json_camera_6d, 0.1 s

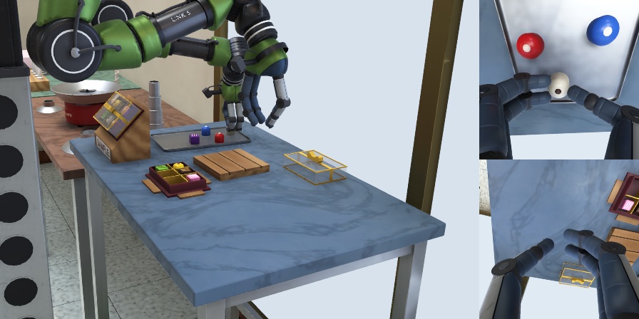R 47 -81 1084, -2 94 34, -75 -24 62, 12, tips 0 -15 145, 12 14 147, -12 14 147. L -25 -86 1616, -1 95 30, -28 -29 91, 18, tips 0 18 129, 12 -18 131, -12 -16 131. Base. Camera 490, 2 -94 -34
{"right": {"position": [0.047, -0.081, 1.084], "rotation": [-0.665, 0.239, -0.708, -0.747, -0.243, 0.619], "gripper": 0.012, "thumb": [0.000, -0.015, 0.145], "index": [0.012, 0.014, 0.147], "middle": [-0.012, 0.014, 0.147]}, "left": {"position": [-0.025, -0.086, 1.616], "rotation": [-0.960, 0.073, -0.270, -0.279, -0.293, 0.915], "gripper": 0.018, "thumb": [0.000, 0.018, 0.129], "index": [0.012, -0.018, 0.131], "middle": [-0.012, -0.016, 0.131]}, "base": [0.000, 0.000, 0.000]}

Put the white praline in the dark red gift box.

{"right": {"position": [0.047, -0.081, 1.084], "rotation": [-0.665, 0.240, -0.708, -0.747, -0.242, 0.620], "gripper": 0.012, "thumb": [0.000, -0.015, 0.145], "index": [0.012, 0.014, 0.147], "middle": [-0.012, 0.014, 0.147]}, "left": {"position": [-0.031, -0.104, 1.591], "rotation": [-0.975, 0.052, -0.214, -0.220, -0.296, 0.929], "gripper": 0.016, "thumb": [0.000, 0.017, 0.129], "index": [0.012, -0.016, 0.131], "middle": [-0.012, -0.016, 0.130]}, "base": [0.000, 0.000, 0.000]}
